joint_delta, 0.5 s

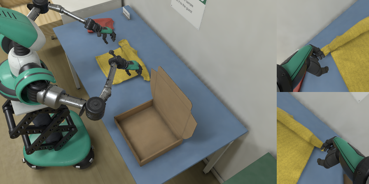R joints 83 49 -76 101 44 -66 58, 622 -171 84, 11 1 -99, 99 0 11, 36, tips 15 21 124, 21 72 125, 4 73 125, -13 73 121, -28 75 109. L joints 119 47 -121 100 57 -47 71, 628 187 83, 11 -1 -99, -99 1 -11, 36, tips 15 -21 124, 21 -72 125, 4 -72 126, -12 -72 122, -28 -74 109. Torso joints 199. Base. Camera 133 -1047 1194, 31 52 -80, 86 -50 1

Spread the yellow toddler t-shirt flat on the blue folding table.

R485511479643489405604501t500500500r500500500l500500500 L519540489662470411587499t500500500l500500500 B500500500
